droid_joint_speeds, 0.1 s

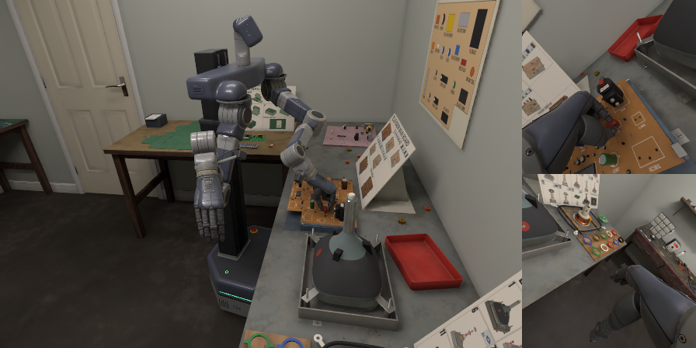R joints 96 37 -19 112 23 -109 -2, 200 -602 918, 0 0 -100, 50 -86 0, 96, tips 15 -12 123, 21 106 124, 4 106 125, -13 107 122, -28 104 102. L joints -38 70 -80 50 30 -91 100, 433 -240 789, 3 1 -100, -98 -19 -3, 0, tips 16 -38 124, 16 -58 125, 7 -45 62, -10 -43 56, -22 -42 51. Torso joints 498. Base. Camera 607 -1210 1443, -36 81 -46, 93 37 -6

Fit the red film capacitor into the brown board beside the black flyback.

[0.00, 0.00, 0.00, 0.00, 0.00, 0.00, 0.00, 0.00, 0.000, 0.000, 0.000, 0.000, 0.000, 0.000, 0.000, 0.000, 0.000, 0.000, 0.000, 0.000, 0.000, 0.000, 0.000, -0.01, -0.02, 0.00, -0.04, -0.01, 0.03, 0.00, 1.00, 0.000, 0.000, 0.000, 0.000, 0.000, 0.000, 0.000, 0.000, 0.000, 0.000, 0.000, 0.000, 0.000, 0.000, 0.000, 0.000, 0.000, 0.000, 0.00]
